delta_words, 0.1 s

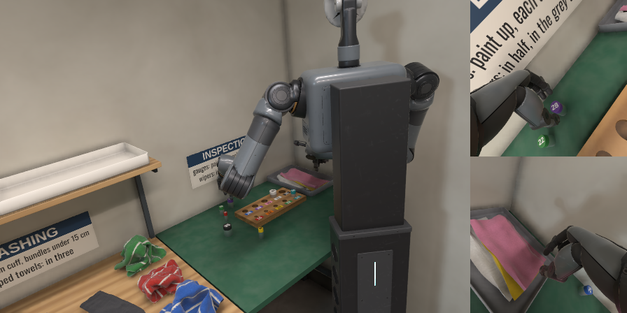R 323 658 1522, -6 99 10, 56 -5 83, 11, tips 17 27 124, 25 66 125, 6 43 74, -13 40 67. L -118 699 1417, 1 100 0, 31 0 -95, 46, tips 17 -16 123, 26 -78 125, 6 -78 125, -13 -40 67. Base. Camera 770, -4 34 94, 99 13 0

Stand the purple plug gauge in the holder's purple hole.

R right 0 tipaway 0 open 1t500500500i500500500m500500500r500500500 L right 1 down 4 open 1t500500500i500500500m500500500r500500500 B500500500
